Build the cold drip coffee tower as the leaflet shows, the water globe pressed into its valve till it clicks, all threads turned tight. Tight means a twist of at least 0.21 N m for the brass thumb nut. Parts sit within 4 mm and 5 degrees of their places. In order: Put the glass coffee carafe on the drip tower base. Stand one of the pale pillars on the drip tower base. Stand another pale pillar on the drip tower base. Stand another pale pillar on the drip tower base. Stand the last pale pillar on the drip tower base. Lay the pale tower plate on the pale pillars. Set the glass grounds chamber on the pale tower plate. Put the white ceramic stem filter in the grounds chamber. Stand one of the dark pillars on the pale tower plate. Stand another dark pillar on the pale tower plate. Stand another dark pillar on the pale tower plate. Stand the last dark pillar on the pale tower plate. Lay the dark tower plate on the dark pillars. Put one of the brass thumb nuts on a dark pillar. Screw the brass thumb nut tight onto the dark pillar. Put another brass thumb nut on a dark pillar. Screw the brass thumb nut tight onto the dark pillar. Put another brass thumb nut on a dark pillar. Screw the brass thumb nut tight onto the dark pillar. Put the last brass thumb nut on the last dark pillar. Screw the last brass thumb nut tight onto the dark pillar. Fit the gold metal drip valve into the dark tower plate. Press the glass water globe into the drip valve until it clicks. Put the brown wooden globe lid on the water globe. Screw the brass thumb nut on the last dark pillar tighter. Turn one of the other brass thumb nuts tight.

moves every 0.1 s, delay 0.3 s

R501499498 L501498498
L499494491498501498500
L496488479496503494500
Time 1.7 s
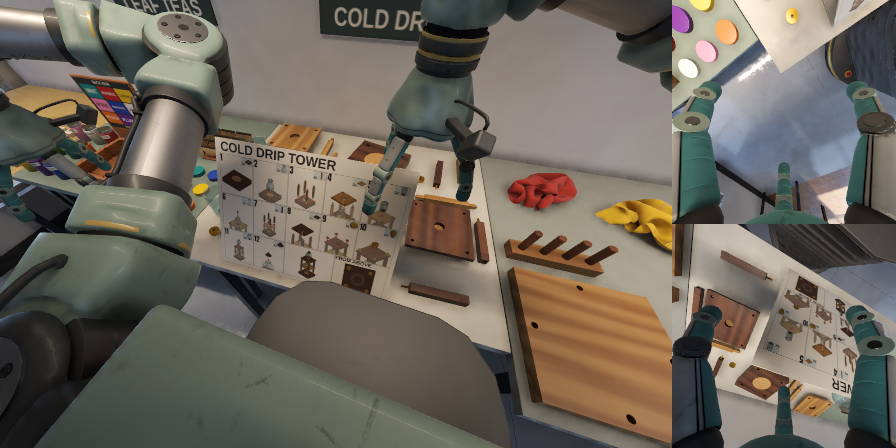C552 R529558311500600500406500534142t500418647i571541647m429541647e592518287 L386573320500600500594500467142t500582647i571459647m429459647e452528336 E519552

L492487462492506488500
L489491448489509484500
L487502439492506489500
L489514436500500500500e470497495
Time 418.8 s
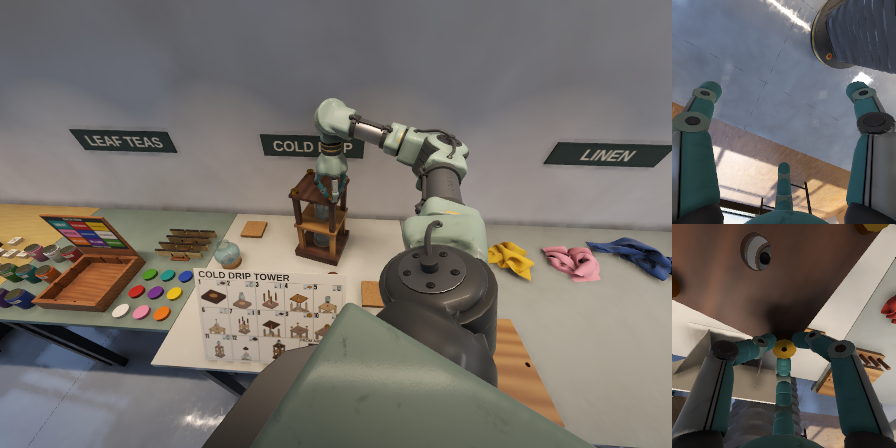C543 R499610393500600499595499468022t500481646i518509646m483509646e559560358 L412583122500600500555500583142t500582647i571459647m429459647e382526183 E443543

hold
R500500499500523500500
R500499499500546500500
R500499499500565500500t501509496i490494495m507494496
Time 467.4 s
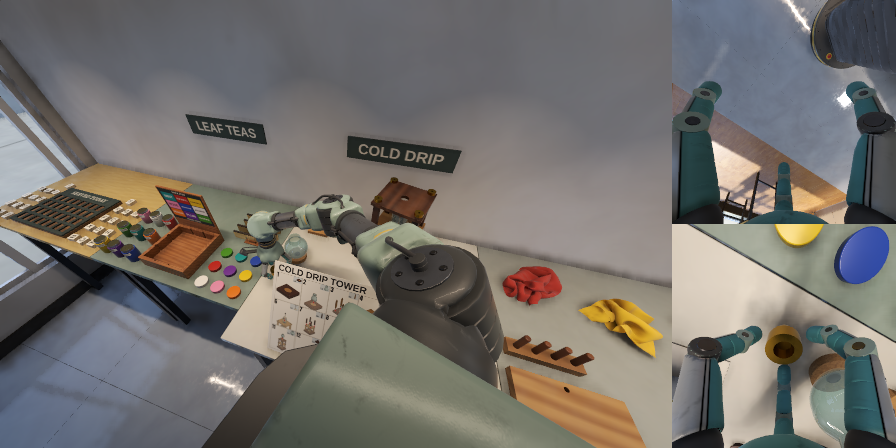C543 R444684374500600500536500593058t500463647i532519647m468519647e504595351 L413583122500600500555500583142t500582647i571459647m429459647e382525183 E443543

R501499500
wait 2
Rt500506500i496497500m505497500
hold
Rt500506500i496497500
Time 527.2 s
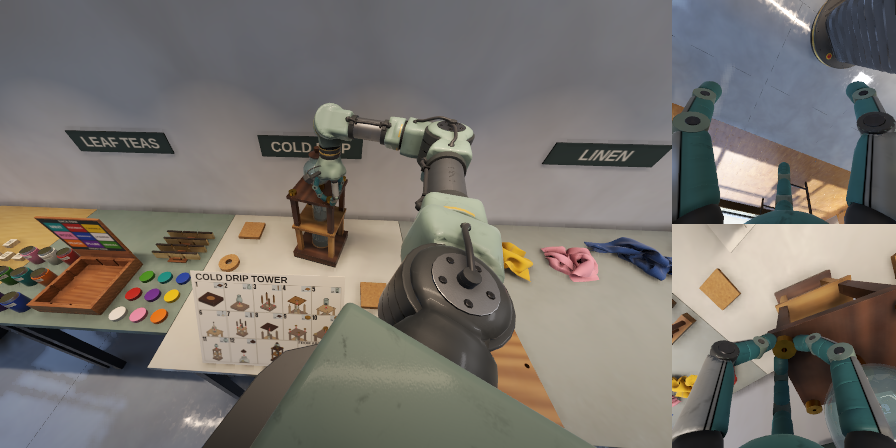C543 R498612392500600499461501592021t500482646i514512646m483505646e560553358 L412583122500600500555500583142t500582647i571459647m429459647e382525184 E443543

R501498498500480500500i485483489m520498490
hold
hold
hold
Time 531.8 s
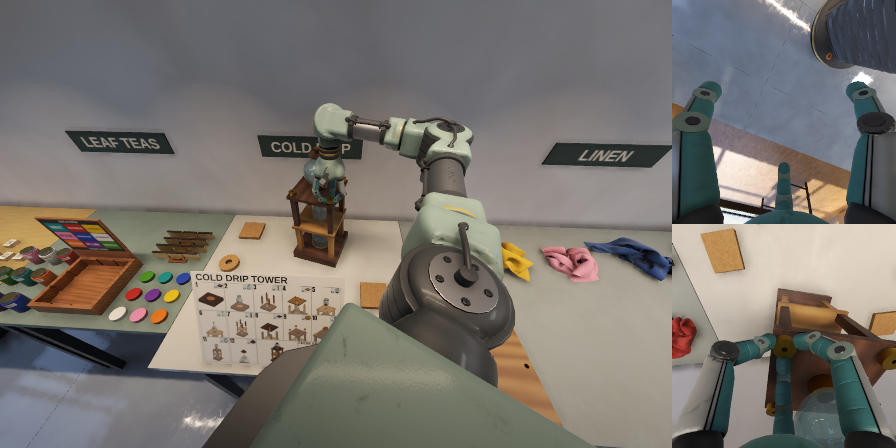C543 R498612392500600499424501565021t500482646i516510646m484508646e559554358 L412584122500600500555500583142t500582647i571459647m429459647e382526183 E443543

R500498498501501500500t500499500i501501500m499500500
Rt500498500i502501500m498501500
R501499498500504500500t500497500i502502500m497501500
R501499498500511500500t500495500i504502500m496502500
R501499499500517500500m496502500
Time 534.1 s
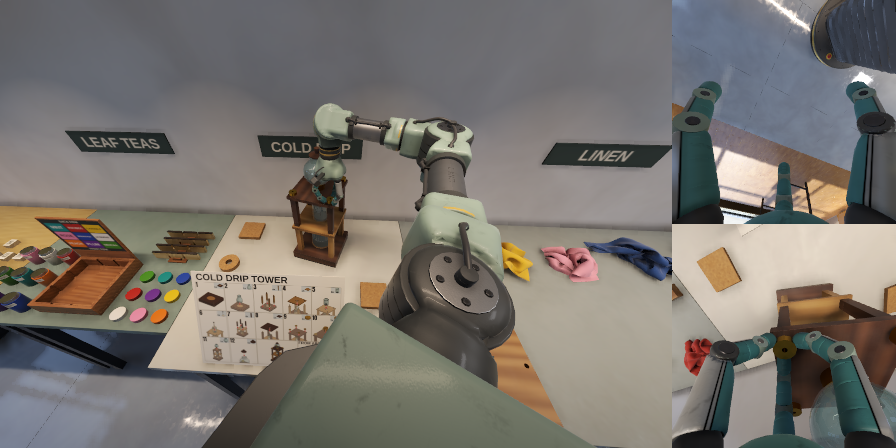C543 R498612392500600499443501582022t500481647i517510647m484509646e559554358 L412584122500600500555500583142t500582647i571459647m429459647e382526184 E443543

R500497499500494500500
R500497499500489500500
R501497499500485500500
R501497499500484500500t500511495i486490493m513493493
R501497499500485500500t500513494i485489492m515493492
R500497499500488500500t500514494i483488491m516492491
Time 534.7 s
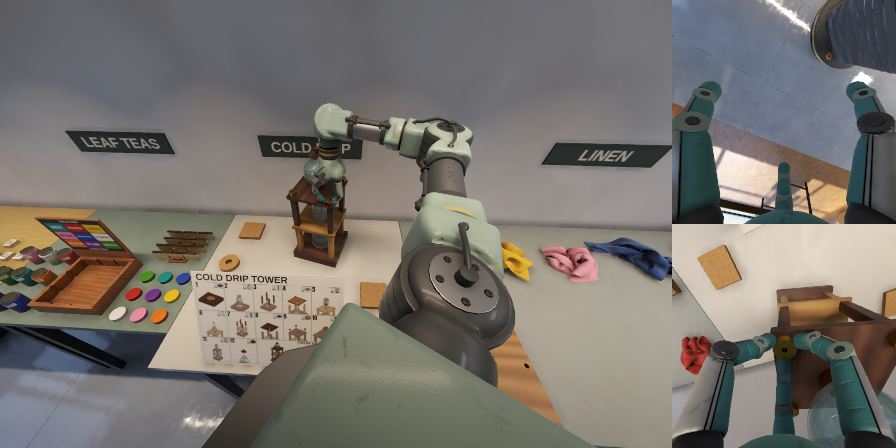C543 R498612392500600499439501579022t500481647i516511647m484509646e559554358 L412584122500600500555500583142t500582647i571459647m429459647e382526184 E443543

R500497499501492501500
hold
Ri484488490m517493491
hold
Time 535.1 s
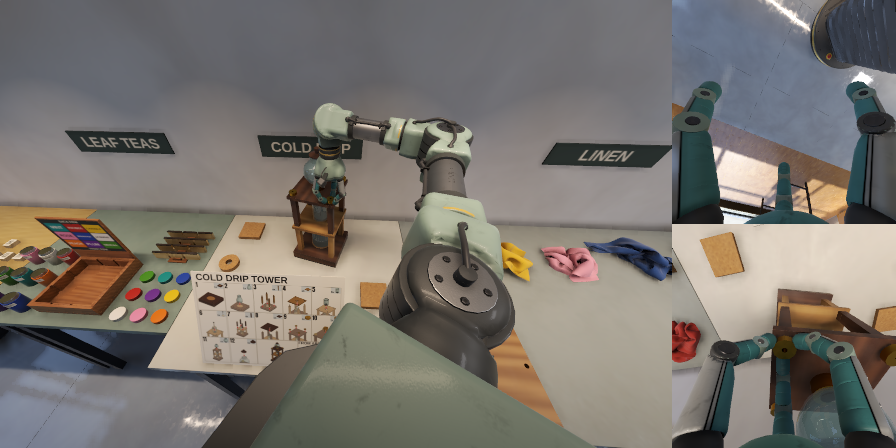C543 R498612392501600499426501568021t500481647i516511647m484508646e559554358 L412583122500600500555500583142t500582647i571459647m429459647e382526183 E443543

hold
R501499498t500512495i487489492m514495493
R501500498500501500500t500510496i489491494m512496495
R501501498500502500500
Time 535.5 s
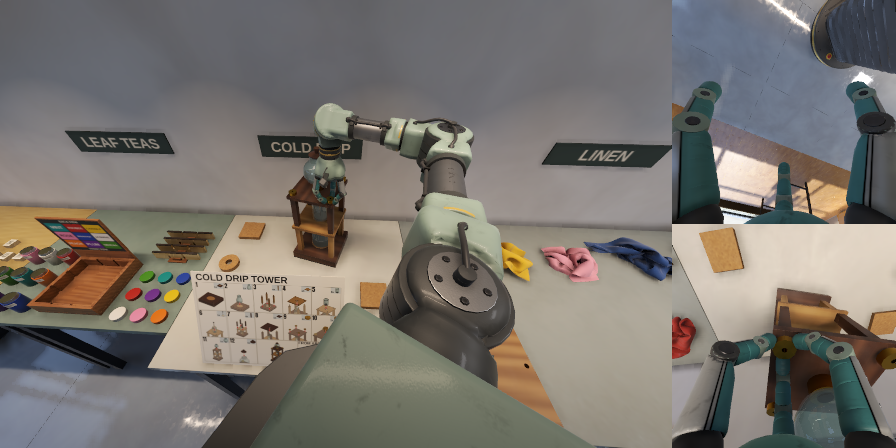C543 R498612392500600500424500565021t500481647i516510647m484508646e560554358 L412583122500600500555500583142t500582647i571459647m429459647e382526184 E443543

R501502499500503499500
R501502499500505499500m512495494
R501502499500508500500t500511495i487490493m514494493
R501502499500515500500t500513494i485489492m515493492
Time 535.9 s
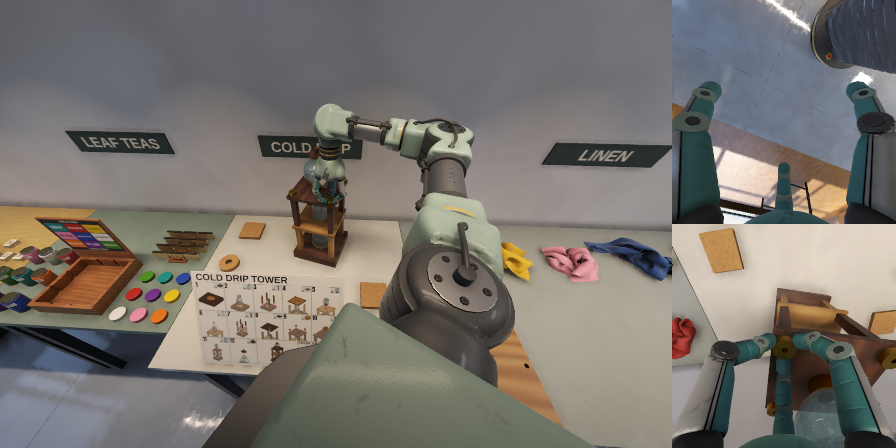C543 R498612392500600500424500565022t500481647i516510647m484509646e560554358 L412584122500600500555500583142t500582647i571459647m429459647e382526184 E443543

R501502499500521500500t500514493i484489491m517492491
R501502499500527500500i483490491
R501502499500529500500m515491491
R501502499500531499500t500513494i482493491m515489491
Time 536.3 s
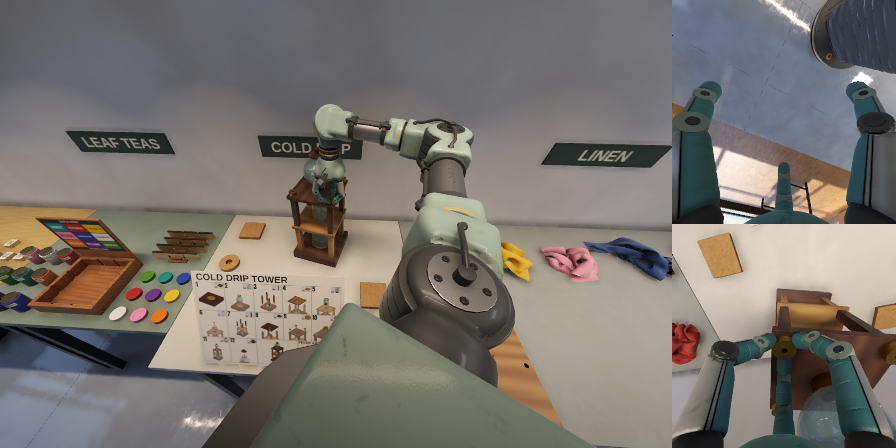C543 R498612393500600500430500572021t500481647i517509647m484509646e560554358 L412584122500600500555500583142t500582647i571459647m429459647e382526184 E443543

R501502499499531499500i481495491m514488491
R501502499499530499500
R501502499500527500500i480496491
R501502499500522500500
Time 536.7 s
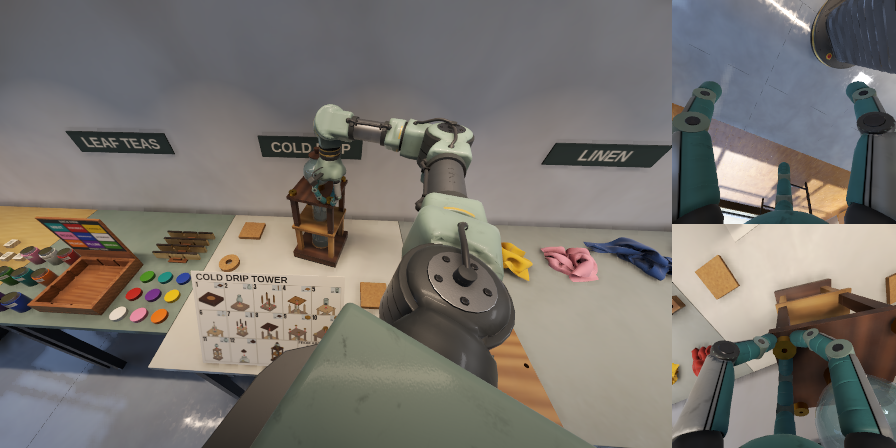C543 R498613393499600500455500589021t500482646i518506646m486511646e560554358 L412584122500600500555500583142t500582647i571459647m429459647e382526184 E443543

R502501499500516500500i481496492m514488491
hold
hold
hold
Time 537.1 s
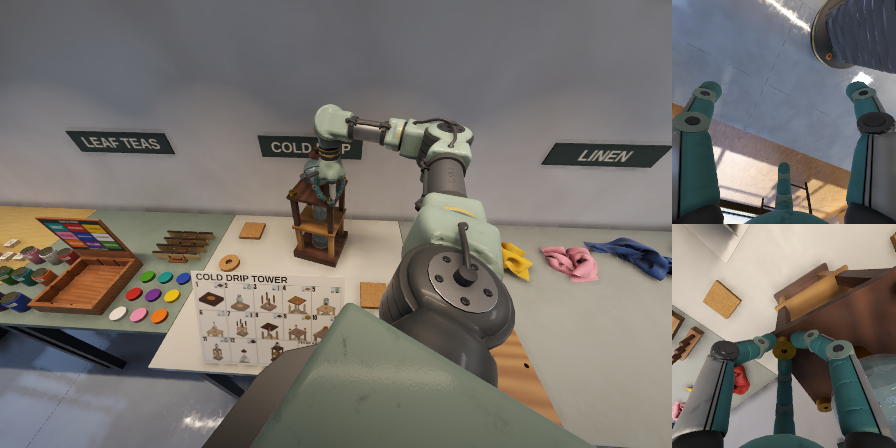C543 R498613393499600500483500599021t500482646i517507646m484510646e559554358 L412584122500600500555500583142t500582647i571459647m429459647e382526184 E443543

hold
R502502500500501499500i482496492
R502501500t500510496i487496494m512491494
R502500500500500500500t500503498i495499498m504497498
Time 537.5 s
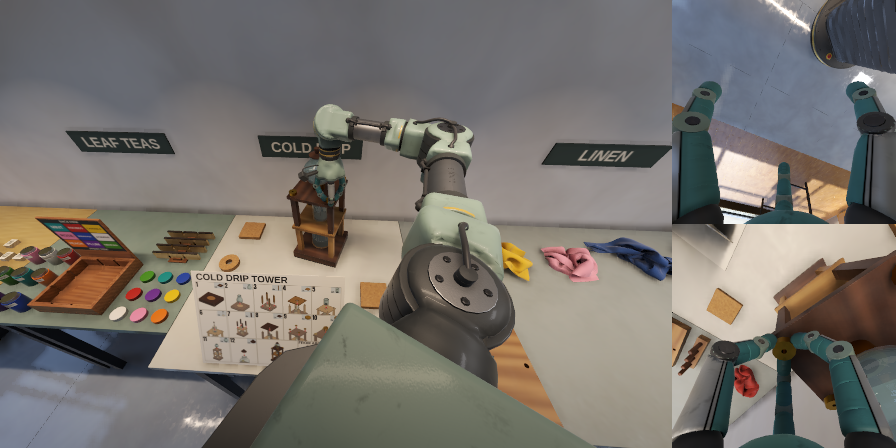C543 R498613392499600500491500600021t500482646i516508646m483509646e560554358 L412584122500600500555500583142t500582647i571459647m429459647e382526184 E443543

R502499500500498500500t500499500i501500500m499500500
R502498499500497500500t500498500i502501500m498501500
R501498499500495500500t500497500i503502500m497502500
R501498499500486500500t500496500i503502500m497502500
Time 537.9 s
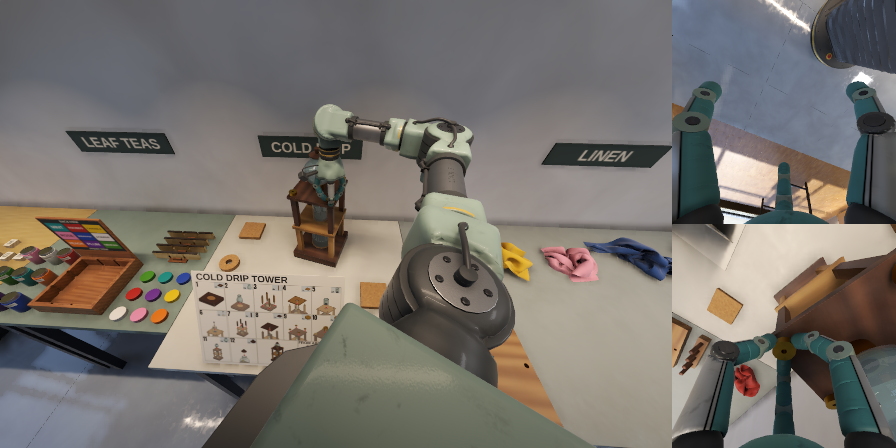C543 R498613393500600500492500600021t500482646i516509646m483510646e559554358 L412584122500600500555500583142t500582647i571459647m429459647e382526184 E443543

R501498499500475500500t500495500i504503500m497502500
R501498499500465500500
R500498498500459500500t500498500
R500498498500456500500e497498501 Le500502503
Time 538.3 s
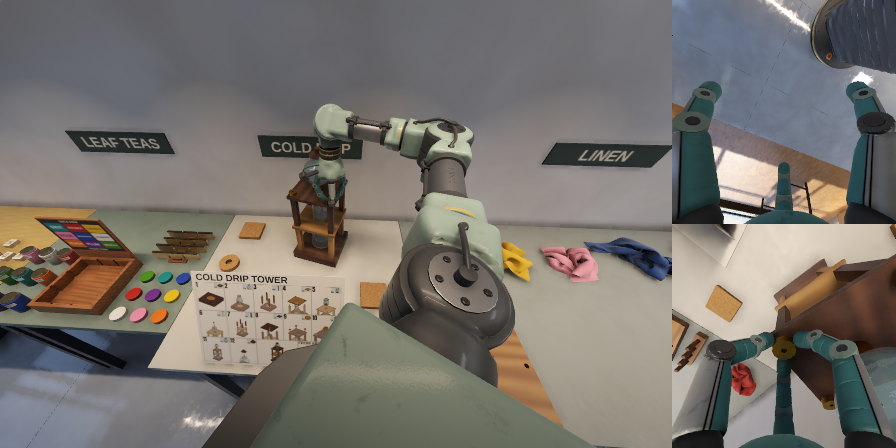C543 R498612392500600500485500599028t500478647i519510646m480511646e560554358 L412584122500600500555500583142t500582647i571459647m429459647e382526184 E443543

R500498499500457500500t500504500i496498500m503499500
R500498499500468500500t500505500m504498500
Rt500505500i496498500
Rt500505500i496498500m504498500
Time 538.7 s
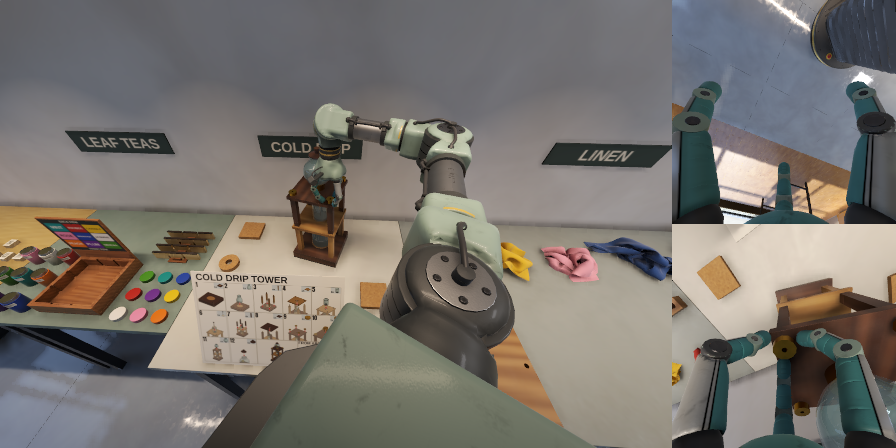C543 R498612392500600499446500584035t500474647i522512647m478512646e559554358 L412583122500600500555500583142t500582647i571459647m429459647e382526184 E443543

Rt500505500i496498500m504498500
Rt500500499i499500500m504498500
Rt500503498i496497498m503498498
R501499499t500509496i489493494m510494495
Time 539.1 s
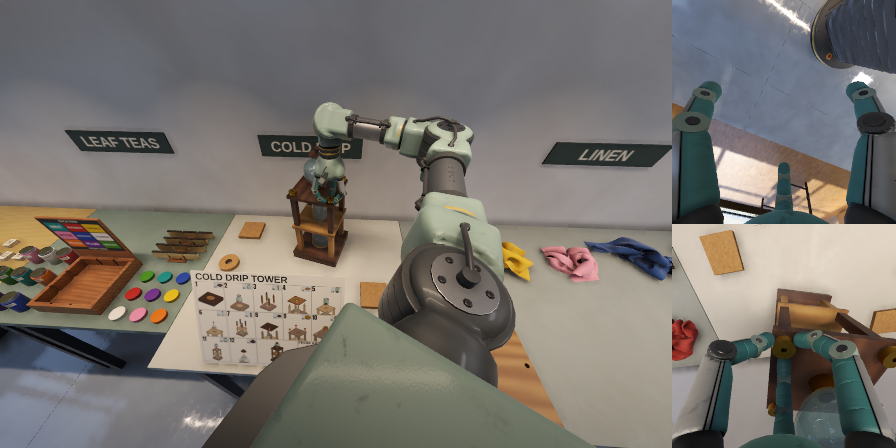C543 R498612392500600499425501566026t500479647i518511647m482510646e559553358 L412583122500600500555500583142t500582647i571459647m429459647e382525184 E443543

Rt500512496i486492493m512493494
Rm512493494
Rt500510496i488493494
R501500499
R501501499500501500500
R501501499500503500500
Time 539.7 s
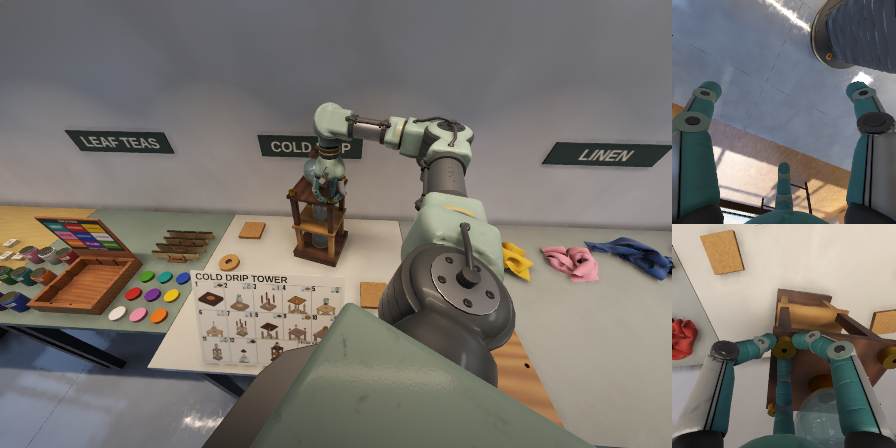C543 R498612392500600499425501566022t500482646i517509646m484510646e559553358 L412583122500600500555500583142t500582647i571459647m429459647e382525184 E443543

R501502499500507500500i487493493m512492493
R501502499500514500500t500511495i485492492m514491492
R501502499500521500500t500513494i483491491m515490491
R501501499500527500500i482491491m516489491
R501501499500531500500
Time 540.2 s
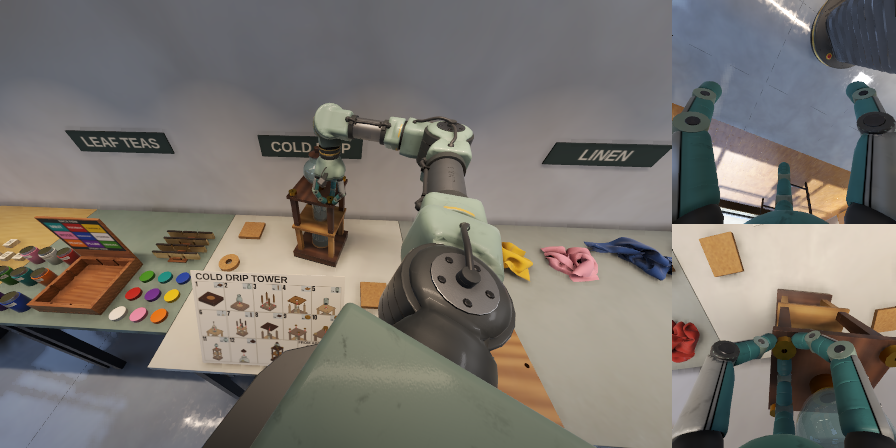C543 R498612393500600499428501569021t500482646i517509646m484510646e559553358 L412583122500600500555500583142t500582647i571459647m429459647e382526184 E443543

R501501499500532500500
R501501499500533500500
R501501499500530500500
R501501499500527500500
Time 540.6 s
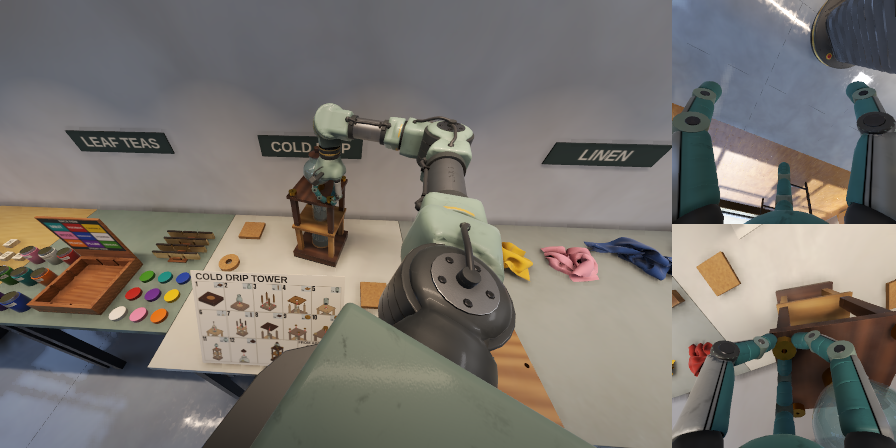C543 R498612393500600499451501587021t500482646i517509646m484510646e559553358 L412583122500600500555500583142t500582647i571459647m429459647e382526184 E443543

R501501499500521500500t500513494i481494491m515488491
R501501499500516500500
R501501499500510500500
hold
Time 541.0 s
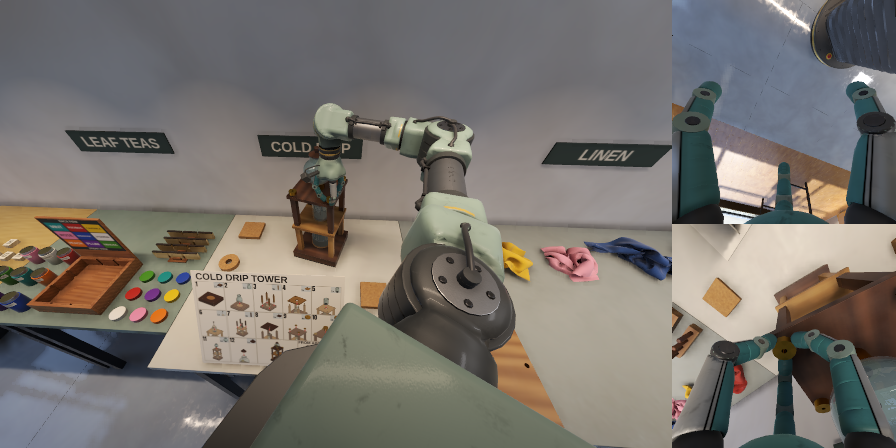C543 R498612393500600499480501598021t500482646i517507646m485511646e559553358 L412583122500600500555500583142t500582647i571459647m429459647e382526184 E443543

Ri480496491m513485491
hold
Ri479497491
hold
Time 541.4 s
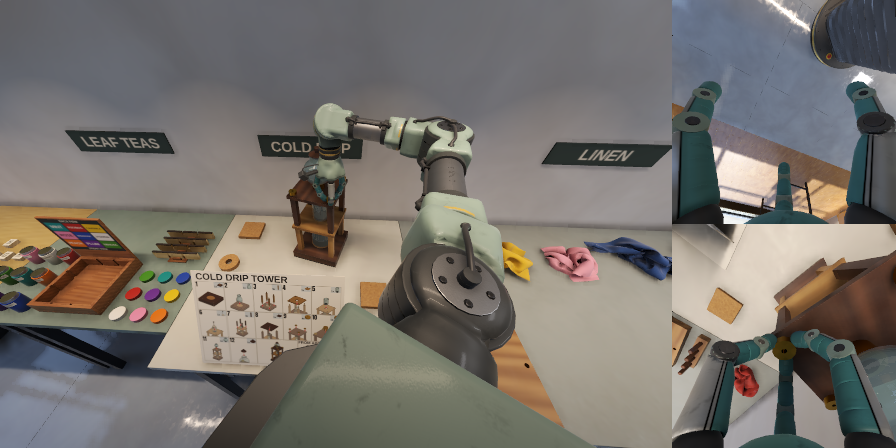C543 R498612392500600499491501600021t500482646i518507646m485512646e559553358 L412583122500600500555500583142t500582647i571459647m429459647e382526184 E443543

hold
hold
R501500499t500507497i490498496m507492496
R501499499t500499500i500499500m501500500
